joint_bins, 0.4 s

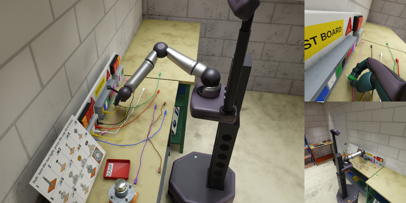R joints 18 76 58 86 70 -85 -14, 652 50 915, 42 3 -91, 7 -100 0, 8, tips 15 35 125, 24 58 126, 7 59 126, -10 43 56, -22 42 51. Torso joints 768. Base. Camera 72 1393 2070, 19 -76 -62, -97 -24 0

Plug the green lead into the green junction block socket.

119 132 134 89 161 115 70 0 128 127 129 128 128 128 128 129 128 128 127 129 128 127 128 128 128 128 128
